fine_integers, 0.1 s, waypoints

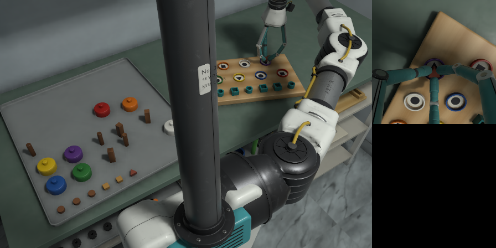R 606 -640 48, 0 0 -100, -93 36 0, 10, tips 0 -11 199, 10 6 200, -10 6 199. Base. Camera -164 134 836, 59 -33 -74, -49 -87 0
60589,-63957,4766,17761,-25902,-26,958,0,-1060,19938,959,574,19960,-1002,621,19945,0,0,0

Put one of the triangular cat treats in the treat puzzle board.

60551,-64016,3917,17693,-25934,1,0,0,-908,19937,691,450,19908,-750,487,19890,-4,7,1
